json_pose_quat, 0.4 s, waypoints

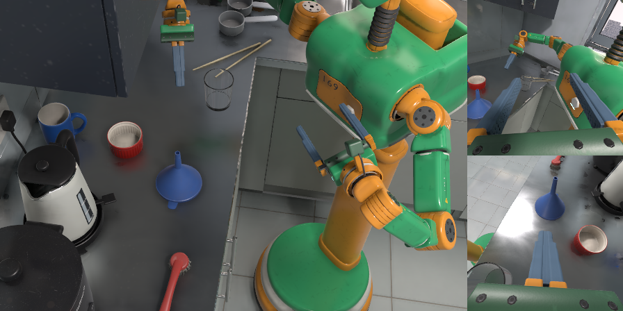R 313 -346 984, 38 64 -67, 86 -50 1, 0. L 265 75 1201, -32 -94 -14, -90 25 36, 80. Camera 889 555 2071, -40 -47 -79, -80 60 4
{"right": {"position": [0.313, -0.346, 0.984], "rotation": [0.197, -0.791, -0.458, -0.355], "gripper": 0.000}, "left": {"position": [0.265, 0.075, 1.201], "rotation": [0.595, 0.544, -0.522, 0.279], "gripper": 0.080}}

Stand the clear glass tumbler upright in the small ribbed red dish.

{"right": {"position": [0.288, -0.355, 0.978], "rotation": [0.226, -0.779, -0.437, -0.388], "gripper": 0.072}, "left": {"position": [0.266, 0.076, 1.201]}}
